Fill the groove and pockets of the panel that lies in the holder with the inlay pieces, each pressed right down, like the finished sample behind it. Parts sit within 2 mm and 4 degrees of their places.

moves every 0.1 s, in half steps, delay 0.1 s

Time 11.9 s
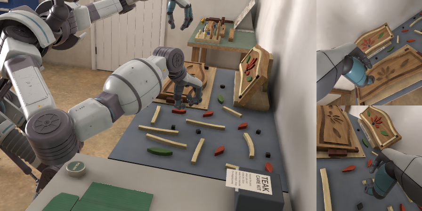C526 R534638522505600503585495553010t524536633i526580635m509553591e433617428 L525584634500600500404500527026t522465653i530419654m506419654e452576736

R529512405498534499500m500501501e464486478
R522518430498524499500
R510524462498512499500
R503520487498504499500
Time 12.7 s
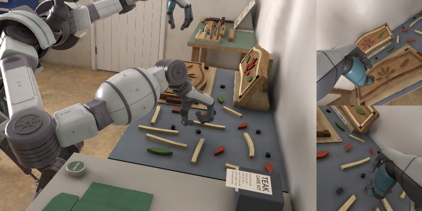C526 R540643500506600501596494529012t524535633i526581635m509554593e425615423 L525584634500600500404500527026t522465653i530419654m506419654e452576736

R506508508
R515522523500502500500
R518534525t500501500i500499500
R511538515t500503499i500497499m500500498
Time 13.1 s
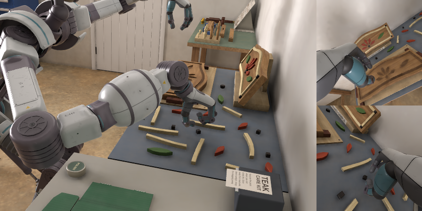C526 R542646503505600501596495528012t524535633i526581635m509554593e427617424 L525584634500600500404500527026t522465653i530419654m506419654e452576736

R503534505t500502500i500498500m499500500
R499528502t500501499m499500500
R500516500t500502499i500498499m500500497
R500506500t500498500i500499500m500500501
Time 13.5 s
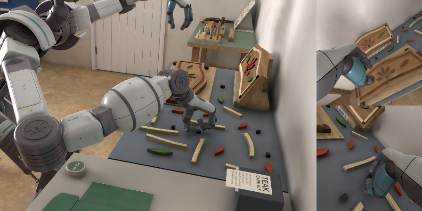C526 R543653504505600501596495528009t524538633i526579635m508554592e428620426 L525584634500600500404500527026t522465653i530419654m506419654e452576736

Rt500501500i500498499m501500499
Rt500500501i500499501m500500503
Rt500504501i500496501m500500501
Ri500496501
Rt500504500i501495500
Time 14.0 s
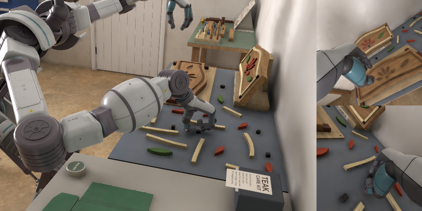C526 R543653505505600501596494528007t524538633i526577635m508554593e427621426 L525584634500600500404500527026t522465653i530419654m506419654e452576736

Rt500504500i501494500
Ri501495500
Rt500499499i500499499
Rt500501498i500498498m500500497
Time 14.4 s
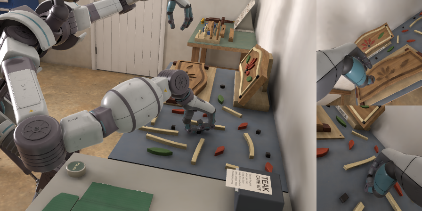C526 R543653505505600501596494528001t524542634i527572636m508554593e427621426 L525584634500600500404500527026t522465653i530419654m506419654e452576736

R500502500m500499496
Rt501504499i501497499
Rm500500496
Rm500500496
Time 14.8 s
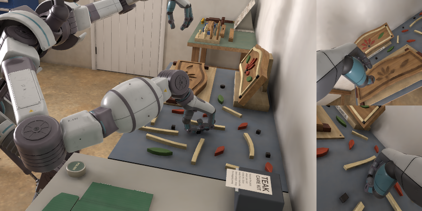C526 R543653505505600501596495528001t524541633i527571635m508554589e427621426 L525584634500600500404500527026t522465653i530419654m506419654e452576736

Ri500497499
Rm500500497
R500494500
R500486500 L497502503
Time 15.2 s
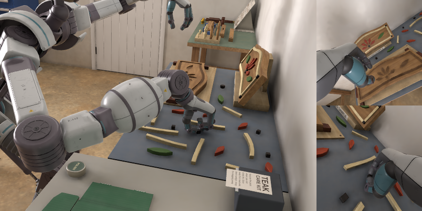C526 R543653505505600501596494528000t524542633i527571636m508554585e427621426 L525584634500600500404500527026t522465653i530419654m506419654e452576736

R500474500 L494504516500502500500
R498462506 L489508535
R491442524500492500500e514478501 L481514564500504500500
R479434548500482500500e522474505 L472520591500508500500
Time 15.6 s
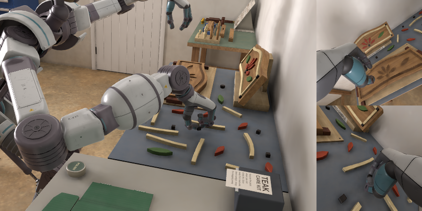C526 R543648505506600501596494528000t524542633i527571636m508554584e428619426 L524585638500600500404500528026t522465653i530419654m506419654e448577739

R465452580500470500500m500501499e530486511 L465524609498510499500
R455480608499460502500e536504519 L463528614500512500500
R452496618499452502500e542512527 L463528617500514500500
R451502620500448503500e546514532 L466528617499514502500
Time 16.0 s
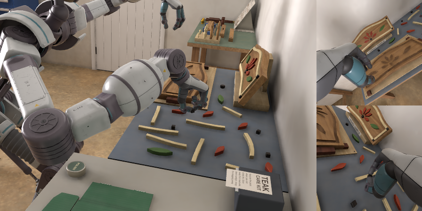C526 R536638521506600502588494547001t524542633i527571636m508555583e434616428 L517590660500600500406500535026t522465653i530419654m506419654e424582749

R449504619500446503500e550514536 L463530617499514502500
R451500620502446501500 L463528617500514500500
R451500620502448501500 L463528617500514500500
R451502620500450503500 L464528616502514501500e409514503
